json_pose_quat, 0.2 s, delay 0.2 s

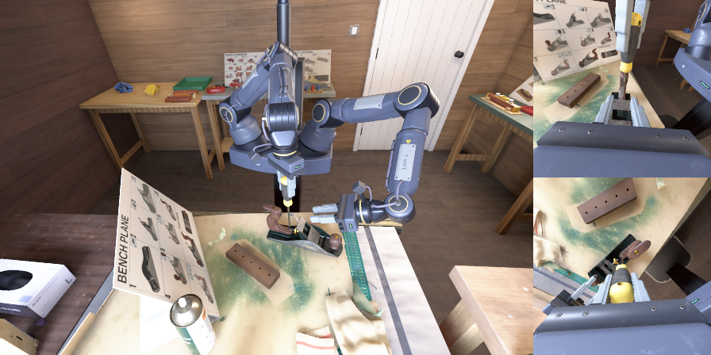R 484 106 209, 1 6 -100, -69 -72 -5, 32. L 498 197 136, -10 -92 -37, -99 10 0, 30. Base. Camera 1038 204 670, -77 -22 -59, -24 97 -5
{"right": {"position": [0.484, 0.106, 0.209], "rotation": [0.028, -0.928, 0.372, 0.005], "gripper": 0.032}, "left": {"position": [0.498, 0.197, 0.136], "rotation": [0.416, 0.556, -0.615, 0.374], "gripper": 0.030}, "base": [0.000, 0.000, 0.000]}

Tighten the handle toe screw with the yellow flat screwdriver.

{"right": {"rotation": [0.028, -0.996, -0.080, -0.006], "gripper": 0.000}}
